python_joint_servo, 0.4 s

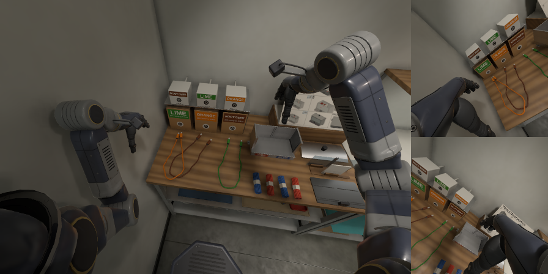R joints 32 72 -46 99 44 -107 36, 536 -170 465, 0 -1 -100, 100 0 0, 96, tips 15 -12 123, 21 106 124, 4 106 125, -13 107 122, -28 104 102. L joints 30 30 -8 121 19 -114 -9, 434 308 353, 0 -1 -100, -100 0 0, 96, tips 15 12 123, 21 -106 124, 4 -106 125, -13 -107 122, -28 -104 102. Torso joints 790. Base. Camera 105 22 797, 63 8 -77, 14 -99 1
right.servo_j([0.567, 1.262, -0.805, 1.724, 0.764, -1.870, 0.634])
right.gripper.move(0.096)
right.move_thumb(0.015, -0.012, 0.123)
right.move_index(0.021, 0.106, 0.124)
right.move_middle(0.004, 0.106, 0.125)
right.move_ring(-0.013, 0.107, 0.122)
right.move_little(-0.028, 0.104, 0.102)
left.servo_j([0.529, 0.529, -0.139, 2.103, 0.328, -1.991, -0.152])
left.gripper.move(0.096)
left.move_thumb(0.015, 0.012, 0.123)
left.move_index(0.021, -0.106, 0.124)
left.move_middle(0.004, -0.106, 0.125)
left.move_ring(-0.013, -0.107, 0.122)
left.move_little(-0.028, -0.104, 0.102)
torso.move(0.790)
base.move(0.000, 0.000, 0.000)

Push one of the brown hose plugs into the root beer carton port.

right.servo_j([0.566, 1.262, -0.805, 1.726, 0.764, -1.873, 0.638])
left.servo_j([0.531, 0.527, -0.137, 2.105, 0.330, -1.991, -0.156])
base.move(0.045, -0.085, 0.002)
